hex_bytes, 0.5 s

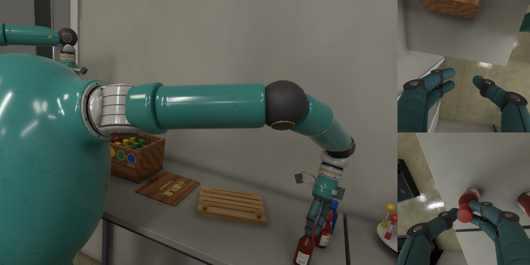R 352 431 649, -18 96 -23, 61 29 74, 12, tips 0 -14 144, 12 15 147, -12 14 146. L -505 271 1168, 1 100 0, -31 0 -95, 28, tips 0 23 145, 12 -22 147, -12 -22 146. Base. Camera 541, 4 29 96, 99 -12 0

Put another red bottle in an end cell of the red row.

AF370058A7EB82A87BFFF8008137F58007E77FE8007DC7F4800800800800800800C6D800800800800800800800800800800800800
